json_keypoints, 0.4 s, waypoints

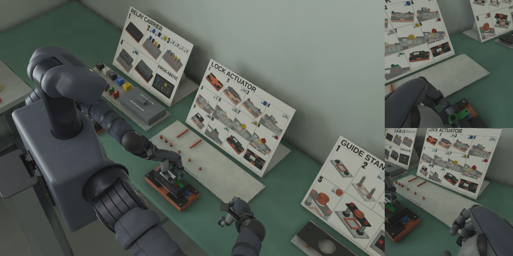R 408 -210 122, -29 51 -81, 87 50 0, 15, tips 17 26 106, 17 68 108, 6 43 74, -10 40 66, -22 39 59. L 370 16 97, -2 -48 -88, -100 3 1, 5, tips 16 -32 124, 16 -59 126, 6 -45 63, -10 -43 56, -22 -41 51. Camera -113 -804 1388, 38 56 -73, 82 -57 -1
{"right": {"points": [443.2, -272.0, 219.1, 393.4, -218.9, 122.1, 423.6, -201.7, 122.3], "thumb": [17.2, 25.9, 106.1], "index": [17.1, 67.9, 107.7], "middle": [5.8, 43.4, 74.1], "ring": [-9.8, 40.0, 66.0], "little": [-21.7, 38.9, 59.3]}, "left": {"points": [372.4, 73.3, 202.2, 356.9, 16.0, 97.1, 382.3, 15.3, 96.8], "thumb": [15.8, -31.6, 123.9], "index": [16.0, -58.8, 125.7], "middle": [6.4, -45.1, 63.0], "ring": [-9.9, -42.5, 56.5], "little": [-22.1, -41.3, 51.3]}}

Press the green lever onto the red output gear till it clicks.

{"right": {"points": [442.9, -271.9, 219.2, 393.2, -218.9, 122.2, 423.2, -201.7, 122.4], "thumb": [17.7, 25.4, 106.0], "index": [17.3, 67.6, 107.3], "middle": [6.3, 43.5, 73.7], "ring": [-9.8, 39.8, 65.9], "little": [-21.3, 38.9, 58.9]}, "left": {"points": [367.9, 74.0, 200.4, 358.8, 16.8, 94.8, 378.8, 16.7, 95.1], "thumb": [15.9, -36.8, 123.1], "index": [17.0, -53.2, 124.4], "middle": [6.5, -44.5, 65.8], "ring": [-9.9, -42.5, 58.5], "little": [-21.1, -41.3, 52.3]}}
